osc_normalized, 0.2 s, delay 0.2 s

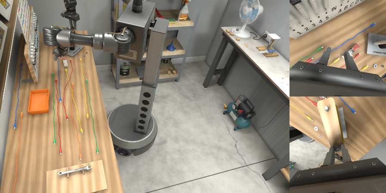R 616 -199 1057, 1 0 -100, 98 -18 1, 23. L 600 118 973, 45 -12 -88, -26 -97 0, 43. Base. Camera -222 1304 2050, 7 -68 -73, -97 -22 12

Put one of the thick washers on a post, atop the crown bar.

[0.000, 0.000, 0.000, 0.000, 0.000, 0.000, 0.35, 0.000, 0.000, 0.000, 0.000, 0.000, 0.000, 0.21, 0.000, 0.000, 0.000]
